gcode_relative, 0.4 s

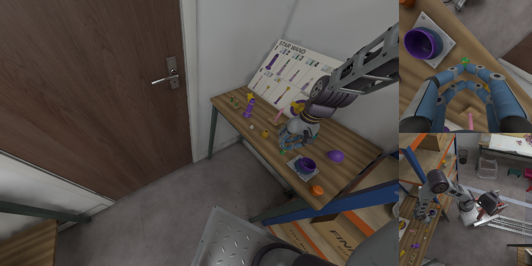R 739 33 862, 0 -1 -100, -17 98 -1, 1, tips 18 -9 147, 18 8 147, -18 6 146, -18 -6 146. Base. Head 26 52. Camera 296 223 1327, 56 27 -78, 44 -90 0

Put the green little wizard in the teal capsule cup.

G91 G1 X61.6 Y-46.7 Z23.2 A0.0 B0.0 C0.0 S0.0
